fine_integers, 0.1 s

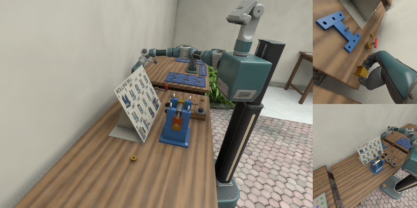R 574 -503 823, 23 -15 -96, 35 94 -6, 24, tips 15 28 124, 23 67 125, 6 67 125, -10 42 56, -22 41 51. Base. Camera 564 845 1362, -11 -86 -49, -99 8 8
57389,-50267,82310,4964,28383,-1542,2401,1547,2800,12353,2322,6731,12511,580,6672,12491,-1033,4216,5599,-2174,4141,5113,0,0,0

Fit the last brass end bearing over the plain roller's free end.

56755,-49572,83618,4970,28379,-1542,909,1664,4643,11817,2220,5737,12257,548,5686,12135,-1056,4242,5569,-2131,4139,5108,-21,11,2
